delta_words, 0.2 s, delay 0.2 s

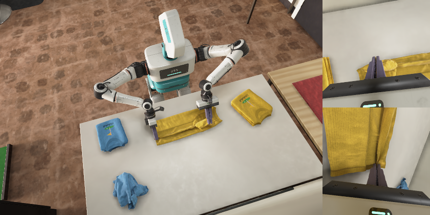R -126 1323 504, 15 82 -56, 22 -58 -79, 3. L 230 1234 571, 15 84 -53, -96 0 -27, 3. Base. Camera 1344, -6 87 49, 100 7 0

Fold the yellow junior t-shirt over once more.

R right 0 close 1 L right 17 up 30 near 58 tipaway 5 tipleft 2 close 3 B500500500
